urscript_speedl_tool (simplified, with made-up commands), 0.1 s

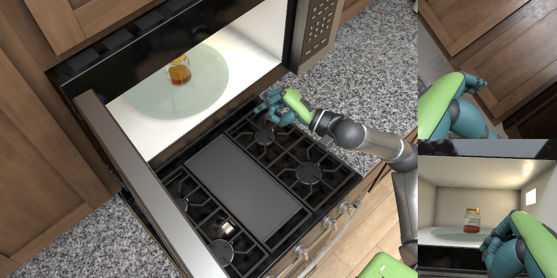R 59 745 576, -87 46 17, -24 -71 66, 0, tips 21 44 80, 18 48 125, 6 44 74, -10 40 66, -22 39 60. L -222 784 77, 0 -17 99, 99 15 2, 96, tips 15 12 123, 21 -106 124, 4 -106 125, -13 -107 122, -28 -104 102. Camera 1328, -8 83 55, 100 9 0

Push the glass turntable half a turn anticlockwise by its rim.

right: speedl(in_tool([0.127, 0.083, 0.174, 0.37, -0.45, -0.47]), a=5)
right: rq_move(255)
right: set_thumb([0.000, 0.000, 0.000])
right: set_index([0.000, 0.000, 0.000])
right: set_middle([0.000, 0.000, 0.000])
right: set_ring([0.000, 0.000, 0.000])
right: set_little([0.000, 0.000, 0.000])
left: speedl(in_tool([0.000, 0.000, 0.000, 0.00, 0.00, 0.00]), a=5)
left: rq_move(0)
left: set_thumb([0.000, 0.000, 0.000])
left: set_index([0.000, 0.000, 0.000])
left: set_middle([0.000, 0.000, 0.000])
left: set_ring([0.000, 0.000, 0.000])
left: set_little([0.000, 0.000, 0.000])
